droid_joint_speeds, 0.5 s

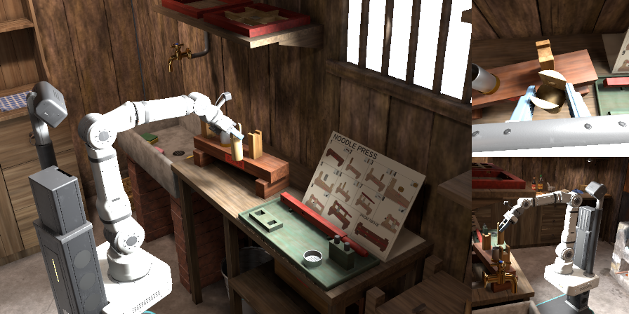R joints 11 -9 107 -1 40 2, 545 -101 251, 66 -15 -74, -22 -98 0, 43. Torso joints 258. Camera -791 -1380 1129, 64 61 -47, 67 -74 -5

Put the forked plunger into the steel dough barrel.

[-0.18, 0.21, -0.43, 0.47, 0.28, -0.68, 0.74, 0.000]
